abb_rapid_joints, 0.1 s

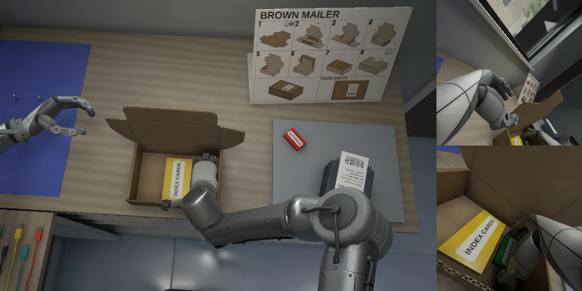R joints 75 32 -118 101 21 -59 125, 615 -55 879, 0 0 -100, 100 -1 0, 86, tips 10 0 134, 25 102 135, 7 102 135, -11 102 131. L joints 32 36 -8 66 117 -62 6, 715 248 1051, -16 -98 -14, -99 16 0, 42, tips 14 -22 134, 25 -80 135, 6 -80 135, -11 -80 131. Torso joints 873. Base. Camera 378 -117 1882, 33 2 -94, 6 -100 0
T_ROB_R: MoveAbsJ [75.3,32.3,-118.0,100.6,21.3,-59.4,124.6], vmax, fine, tool0;
T_ROB_R: g_MoveTo 86.0;
T_ROB_R: Set_thumb [10.2,-0.5,133.9];
T_ROB_R: Set_index [24.8,101.7,135.4];
T_ROB_R: Set_middle [7.0,101.8,135.1];
T_ROB_R: Set_ring [-11.3,102.3,131.4];
T_ROB_L: MoveAbsJ [31.5,36.4,-8.1,66.0,117.2,-62.0,5.5], vmax, fine, tool0;
T_ROB_L: g_MoveTo 41.7;
T_ROB_L: Set_thumb [13.9,-21.9,133.6];
T_ROB_L: Set_index [24.8,-79.9,135.0];
T_ROB_L: Set_middle [6.3,-79.6,135.2];
T_ROB_L: Set_ring [-11.3,-80.5,131.1];
Set_torso [872.6];
Set_base [0.0,0.0,0.0];

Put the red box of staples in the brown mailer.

T_ROB_R: MoveAbsJ [75.7,32.6,-117.8,101.4,21.7,-59.7,124.4], vmax, fine, tool0;
T_ROB_R: g_MoveTo 85.9;
T_ROB_R: Set_thumb [9.8,0.3,133.9];
T_ROB_R: Set_index [24.8,102.0,135.3];
T_ROB_R: Set_middle [6.9,101.9,135.1];
T_ROB_R: Set_ring [-11.3,102.8,131.3];
T_ROB_L: g_MoveTo 41.6;
T_ROB_L: Set_thumb [14.1,-21.9,133.7];
T_ROB_L: Set_index [25.0,-80.0,134.6];
T_ROB_L: Set_middle [6.2,-79.8,134.7];
T_ROB_L: Set_ring [-11.4,-80.8,131.1];
Set_base [-0.1,-0.1,0.0];
